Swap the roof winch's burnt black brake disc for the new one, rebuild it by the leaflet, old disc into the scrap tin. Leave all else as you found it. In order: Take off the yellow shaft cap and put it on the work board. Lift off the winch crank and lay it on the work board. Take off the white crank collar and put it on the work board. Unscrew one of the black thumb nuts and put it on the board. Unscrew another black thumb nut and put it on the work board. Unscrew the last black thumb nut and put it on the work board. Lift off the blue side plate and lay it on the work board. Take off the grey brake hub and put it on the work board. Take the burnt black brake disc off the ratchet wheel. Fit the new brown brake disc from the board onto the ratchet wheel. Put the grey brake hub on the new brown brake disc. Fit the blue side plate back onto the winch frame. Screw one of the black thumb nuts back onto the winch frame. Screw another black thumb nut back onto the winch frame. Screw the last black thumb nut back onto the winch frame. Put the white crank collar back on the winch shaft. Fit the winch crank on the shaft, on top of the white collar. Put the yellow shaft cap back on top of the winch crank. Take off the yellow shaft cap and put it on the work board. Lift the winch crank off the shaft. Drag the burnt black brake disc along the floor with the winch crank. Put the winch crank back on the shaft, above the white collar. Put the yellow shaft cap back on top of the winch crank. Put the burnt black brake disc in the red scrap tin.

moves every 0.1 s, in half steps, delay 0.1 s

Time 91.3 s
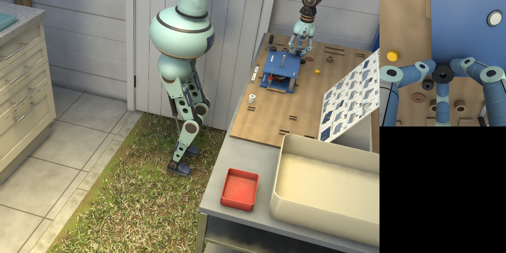C537 R639702675500600500428500570023t500481646i517510647m483510647e580587713

R499500502500554500500t500495500i504503500m496502500
R500500500500592500500t500493499i505504499m495503499
R500500500500608500500t500495500i504504499
R500500500500612500500i502502500m498502500
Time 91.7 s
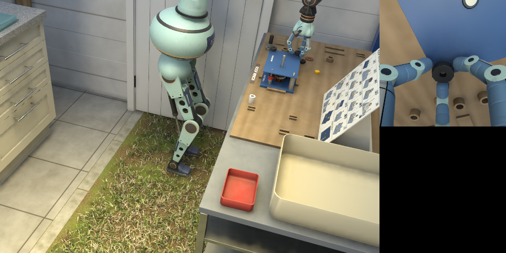C537 R639702676500600500471500596034t500475646i522512647m478512646e580587713

R500500500499610502500
R500500500499612502500
R500500500500608500500
R500500500500610500500
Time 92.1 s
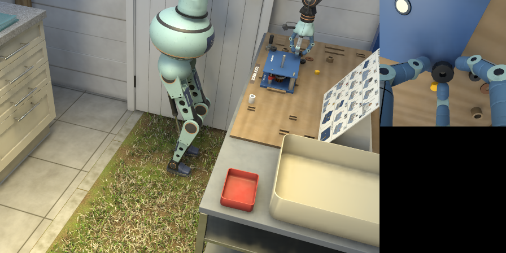C537 R639702676500600500551500586038t500473646i523514647m477514647e580587713

R500500500500610500500
R500500500500610500500
R500500500500610500500
R500500500499612502500
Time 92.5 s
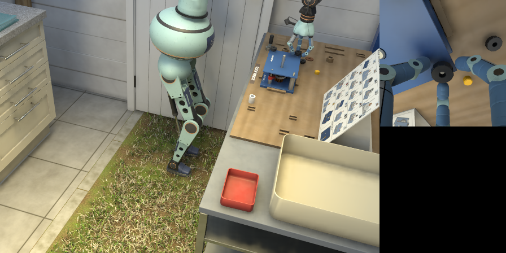C537 R639702676500600500598499520038t500473646i523514647m477514647e580587713

R500500500499610502500
R500500500500612500500
R500500500500612500500
R500500500500612500500
